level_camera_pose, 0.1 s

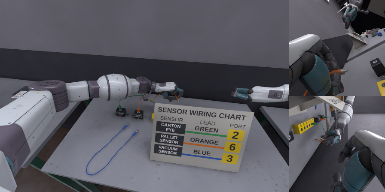R 483 392 465, -16 56 82, -98 -17 -8, 15, tips 24 34 133, 26 83 136, 8 54 93. L 217 513 564, 67 74 -1, -74 67 1, 0, tips 25 -43 133, 28 -70 136, 9 -56 79. Base. Head 16 41. Camera 645, 0 66 75, 100 0 0
R621598366484556582402483492015t500500500i500500500m500500500 L554628391567574499426567501000t500500500i500500500m500500500 B500500500 E500500

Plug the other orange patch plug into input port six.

R621598366484555582402483492015 L556628387571571495434569530000t502492496i502509495
